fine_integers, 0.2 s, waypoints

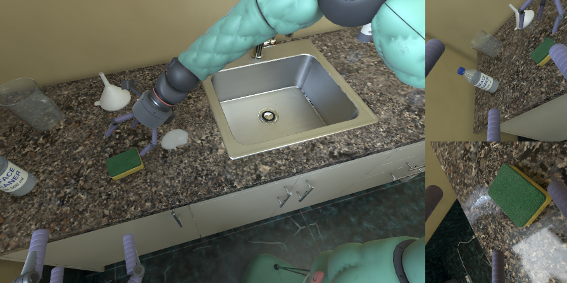R 736 -117 1025, 47 60 -65, 54 -78 -33, 102. L 528 104 1224, 76 -63 -17, -64 -68 -35, 102. Camera 355 55 1524, 29 -46 -84, -87 -50 -3
73620,-11657,102535,-23906,-5559,-8798,10194,52847,10441,122400,19487,-11369,18779,10200

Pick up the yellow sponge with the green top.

76662,-10129,101952,-23576,-5640,-8224,10200,52835,10441,122403,19462,-11382,18790,10199
